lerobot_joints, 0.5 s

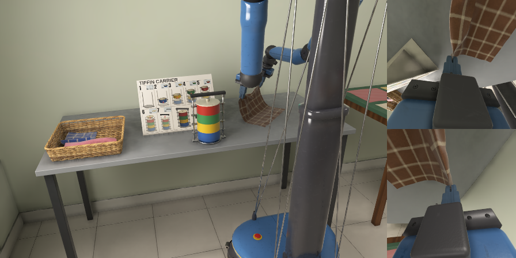R joints -12 28 60 5 -70 -123, 657 -75 145, 30 15 -94, 68 66 32, 2. L joints -20 5 95 -9 -96 -27, 475 110 145, 12 11 -99, -70 -70 -16, 2. Torso joints 839. Base. Camera -1111 694 715, 89 -17 -42, -20 -98 -4
{"right_j1.pos": -11.9, "right_j2.pos": 28.3, "right_j3.pos": 60.1, "right_j4.pos": 4.9, "right_j5.pos": -69.5, "right_j6.pos": -122.5, "right_grip.pos": 2, "left_j1.pos": -19.6, "left_j2.pos": 5.4, "left_j3.pos": 94.9, "left_j4.pos": -8.5, "left_j5.pos": -95.8, "left_j6.pos": -26.7, "left_grip.pos": 2, "t1.pos": 839.4, "forward.pos": 0.0, "left.pos": 0.0, "turn_left.pos": 0.0}

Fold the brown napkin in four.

{"right_j1.pos": -12.1, "right_j2.pos": 29.0, "right_j3.pos": 57.8, "right_j4.pos": 5.0, "right_j5.pos": -67.8, "right_j6.pos": -122.5, "right_grip.pos": 0, "left_j1.pos": -19.3, "left_j2.pos": 5.6, "left_j3.pos": 93.4, "left_j4.pos": -8.9, "left_j5.pos": -94.7, "left_j6.pos": -26.8, "left_grip.pos": 0, "t1.pos": 839.4, "forward.pos": 0.0, "left.pos": 0.0, "turn_left.pos": 0.0}
